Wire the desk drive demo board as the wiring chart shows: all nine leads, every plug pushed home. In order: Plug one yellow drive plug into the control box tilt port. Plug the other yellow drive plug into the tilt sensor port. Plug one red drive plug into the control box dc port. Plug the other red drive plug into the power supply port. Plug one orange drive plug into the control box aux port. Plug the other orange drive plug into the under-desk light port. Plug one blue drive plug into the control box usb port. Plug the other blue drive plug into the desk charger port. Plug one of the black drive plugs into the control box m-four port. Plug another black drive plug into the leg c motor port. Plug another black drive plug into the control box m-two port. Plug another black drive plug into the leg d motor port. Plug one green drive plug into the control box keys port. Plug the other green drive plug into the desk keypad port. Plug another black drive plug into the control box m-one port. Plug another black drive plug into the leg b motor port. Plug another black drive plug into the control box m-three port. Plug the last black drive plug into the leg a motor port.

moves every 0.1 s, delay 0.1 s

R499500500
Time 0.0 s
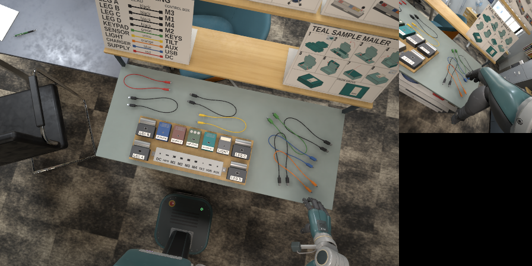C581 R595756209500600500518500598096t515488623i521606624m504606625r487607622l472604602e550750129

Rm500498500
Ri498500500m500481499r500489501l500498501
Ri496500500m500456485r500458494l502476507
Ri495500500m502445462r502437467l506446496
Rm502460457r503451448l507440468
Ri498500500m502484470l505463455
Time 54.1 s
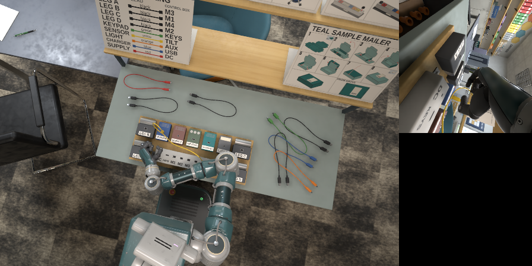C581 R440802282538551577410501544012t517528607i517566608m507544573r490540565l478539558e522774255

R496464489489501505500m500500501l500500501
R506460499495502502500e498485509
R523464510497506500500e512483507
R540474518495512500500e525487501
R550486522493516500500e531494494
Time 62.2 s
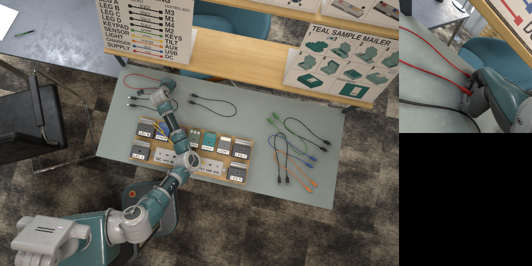C581 R449827359500600500516500599005t517533607i518561608m507544574r490540566l478539560e479781258

Rt500502500i500495500
Rt500500499i500498499
Rt501505497i501495497m500500498r500500498l501500498
Rt502510494i502491494m500500497r500500497
Rt502511494i502490494m500500497l501500497
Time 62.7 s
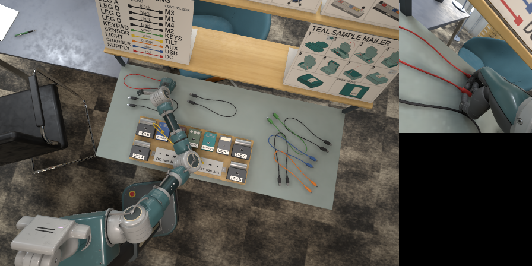C581 R449826359500600500516500599002t517533607i518557608m507544574r490540566l478539560e479781258

R499496499t501512495i502489495m500500497r500500497
R499493498t501511495m500500497r500500497l501500498e504496502
R499489497501497499500m500500497r500500497l500500498
R499488496501494499500i502489494m500500497r500500497l500500498
R499491497
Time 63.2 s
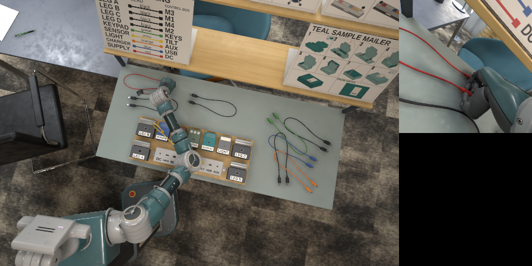C581 R449825358501600500514500599000t517535605i519556608m507544569r490540561l479539555e481780258

R499496498m500500497r500501497l500501498
hold
Rm500500497l500501498
R499499497500498501500
R498495491499487501500m500501498r499501499l500501499
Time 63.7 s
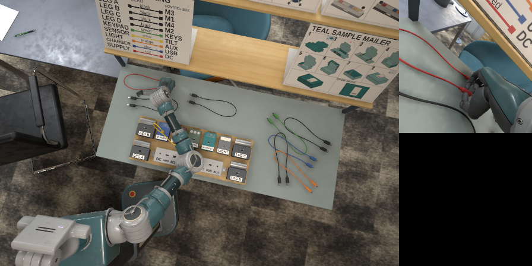C581 R448823358501600501510499599000t517535605i519556608m507544565r490541557l479540552e482780258

R498492484499476501500
R498492481500470501500
R497494481501469501500r500502499
R497496482501469501500
R497497483500470501500
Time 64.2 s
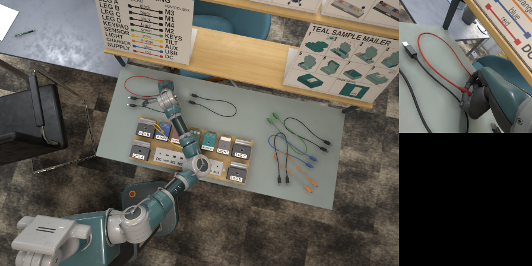C581 R447820351500600500471500596000t517535605i519556608m507545563r490542556l478541551e490776253

R497498483500469500500
R496498483500469500500
R497499483500469501500
R497499482500469501500
R497501481500469501500
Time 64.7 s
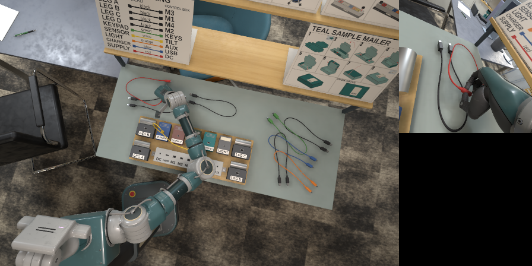C581 R446820342500600500425500566000t517535605i519556608m507545563r490543556l478541551e494773252

R497503483500470500500
R500508498500473500500
R503512514500478500500t502510495i503489492
R503513523500487500500
R503510525
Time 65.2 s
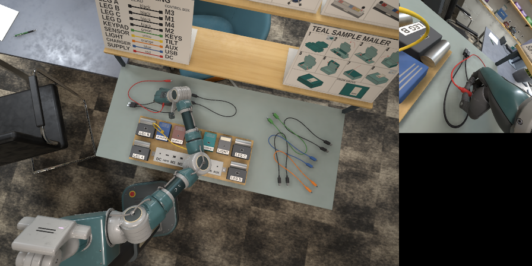C581 R446823339499600500403499523000t517535605i519556608m507545563r490543556l478541551e488773258

R504507523
R503505518
R501503510t501512494i502488494
hold
hold
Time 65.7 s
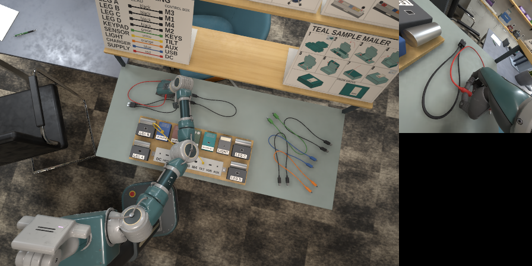C581 R448827351499600499402499519000t518535605i520556607m507545563r490543556l478541551e476770269

R500501498500499500500
hold
R499501498
hold
Rt502509496i498490494
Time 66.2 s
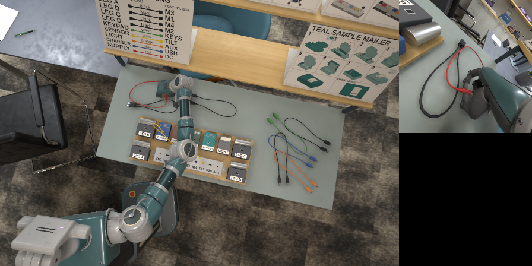C581 R448827351499600500402499518000t517536605i523555608m507545563r490543556l478541551e476769270

R499502497500501499500t501504499i499496498
R499502497500501498500t500499500i499500500
Ri499502501
R499500498t501498500i500502500
R499494498t501497500i500503500
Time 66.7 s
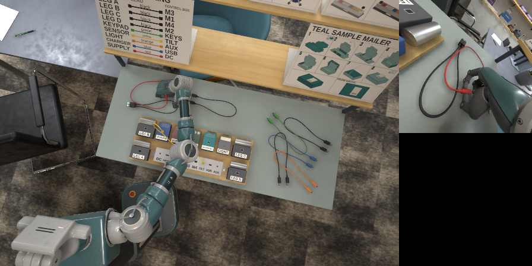C581 R448827350500600500402500519001t516534605i524556607m507545563r490543556l478541551e476769269

R499485498t501495501i500507501m500499503r500499502l500499502
R499475498t500493500i497509500m500499507r500496503l500499504
R499470498t501497500i495506500m500498507r500499505l500499503
R499479499t501499500m499500506r500499503l501499505
R500491499i497500500m499500505r500501505
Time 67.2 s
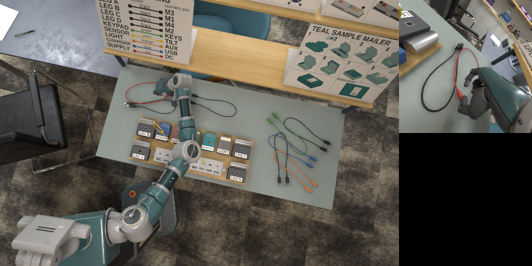C581 R448819350501600500402501519012t517527606i521565608m507543569r490540559l478540554e479768268

R499498499i498500500l501499504
Rl500500502
Rr500500502l500500501
hold
Rr500499501
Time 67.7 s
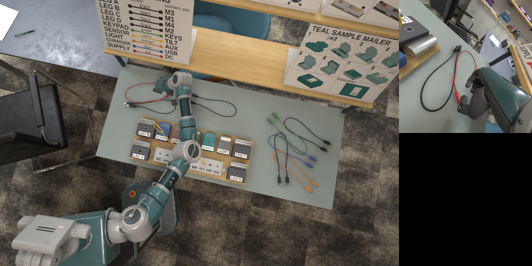C581 R448816350501600500402501519012t518528606i518566608m506543574r490541564l478539559e479767269

R499490498502500500500r500499501
R499472498504499499500e511490498
R499460497510497496500
R499462496520494492500
R499471493527491489500
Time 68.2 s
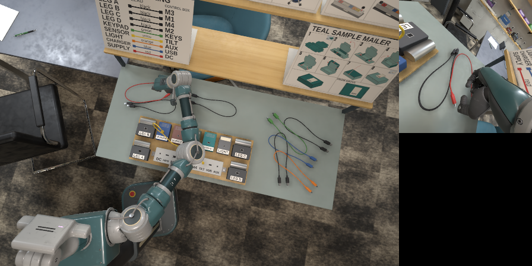C581 R448809351502600504402501518012t518528606i518566608m506543574r490540566l478539559e484764267

R499476493531489489500
R499480494532489489500
R500482495532490489500
R501484494531490489500
R502485494532489490500
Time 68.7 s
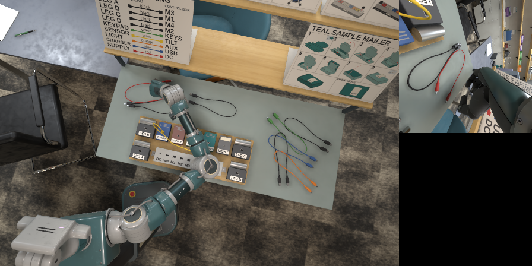C581 R449795350515583553401515505012t518528606i518566608m506543574r490540566l478539559e499764252

R504485494532489490500
R506486494532490490500
R509487494532490490500
R512490492532489491500
R515492492530490492500
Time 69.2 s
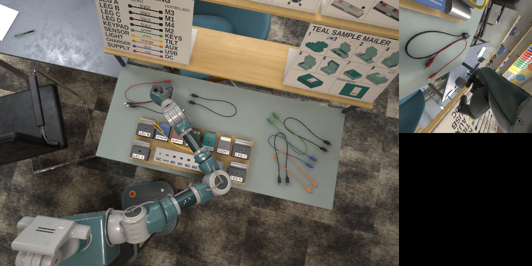C581 R451785349512532594406534500012t518528606i518566608m506543574r490540566l478539559e511762236

R516497492526492493500
R517500493522494494500
R516500494518495496500
R509499495510497498500
hold
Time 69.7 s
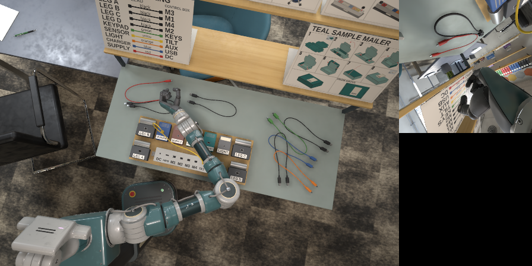C581 R460782346499488599410544505012t518528606i518566608m506543574r490540566l478539559e518749228

hold
hold
hold
R498499498
R497499498
hold
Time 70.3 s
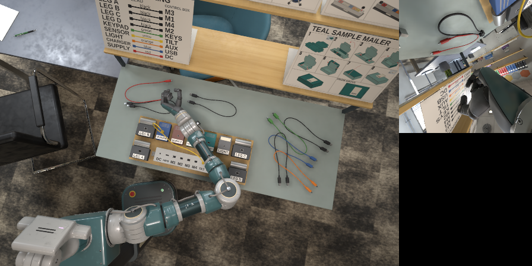C581 R460782345498485599410544505012t518528606i518566608m506543574r490540566l478539559e518748228

hold
hold
B501503500
B505513500
B510528501
B515542501
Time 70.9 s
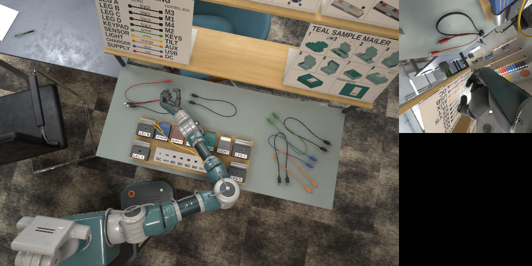C581 R458782346498485599410544505012t518528606i518566608m506543574r490540566l478539559e516748229

B517548502
B516545501
R501500497 B512534501
B506518500
hold
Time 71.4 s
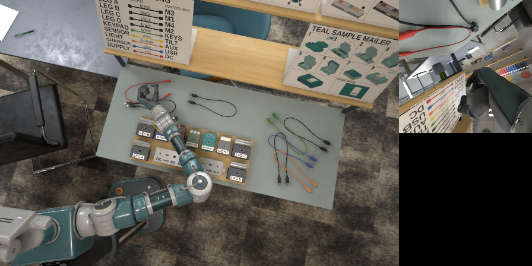C581 R433781351498486599411545504012t518528606i518566608m506543574r490540566l478539559e494748234

hold
hold
hold
hold
hold
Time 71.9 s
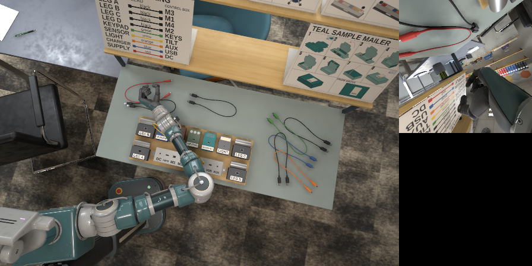C581 R435782350498485599410544504012t518528606i518566608m506543574r490540566l478539559e493748234

hold
hold
hold
hold
R499498498497497500500
R502497497494494500500
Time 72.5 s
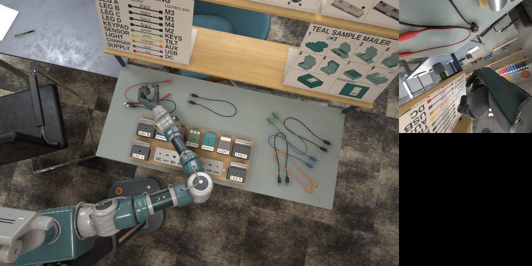C581 R434782351498486599410544504012t518528606i518566608m506543574r490540566l478539559e493748234

R506496497492493500500
R506498496491493501500
R507498496491493501500
R506498496491492501500
R507498497488490500500
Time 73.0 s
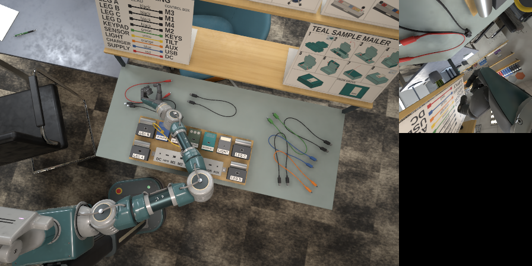C581 R437781350486498599410543488012t518528606i518566608m506543574r490540566l478539559e494737236

R509499497483486498500
R511500497480483496500
R511502495477480493500
R508503492475478491500
R505504487474477488500
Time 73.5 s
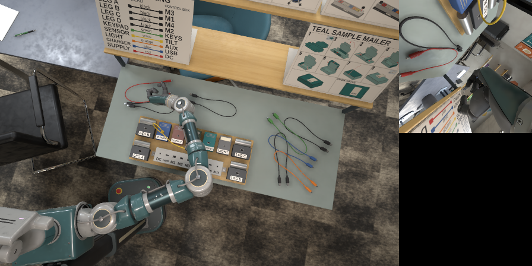C581 R442783347462528588420538453012t518528606i518566608m506543574r490540566l478539559e492732241

R501504482476477486500
R498505481478477483500
R497506482480477481500
R495507485482477479500
R494507489484477477500
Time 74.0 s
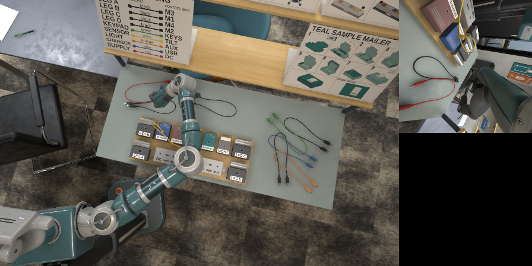C581 R443787339448567552452528417012t518528606i518566608m506543574r490540566l478539559e482728259

R494508494486476475500
R494509497489476474500
R493510498492477474500
R493511499495477473500
R493512500498476473500
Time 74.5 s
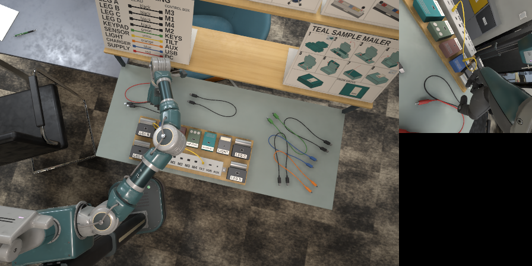C581 R444793334475596512504513401012t518528606i518566608m506543574r490540566l478539559e465724276

R494513502501476473500
R495514506504477473500
R497517511507477474500
R500522520508480478500
R502527526507484483500
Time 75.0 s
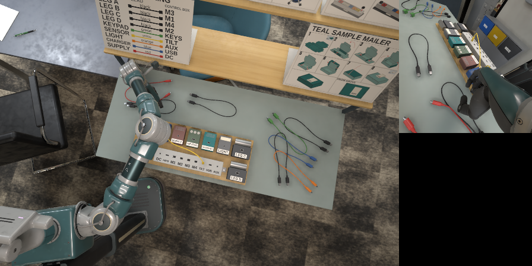C581 R444800338518597514548503413012t518528606i518566608m506543574r490540566l478539559e451722285

R502533521505491490500
R501535511
R500523502e494523502
R500508499e499511500
R499500498e499503500
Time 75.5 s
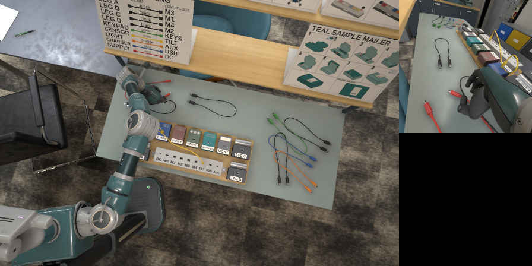C581 R446815347531592524561500421012t518528606i518566608m506543574r490540566l478539559e440732290

Re498501500
hold
hold
R507511503500501499500
R513523506501503499500
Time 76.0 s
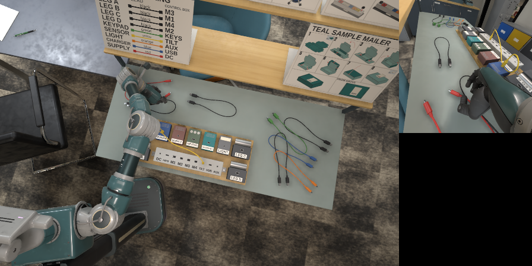C581 R446815347531592524561500421012t518528606i518566608m506543574r490540566l478539559e441732290

R511528505
R505523502
R501515500
R500508499
R499503498
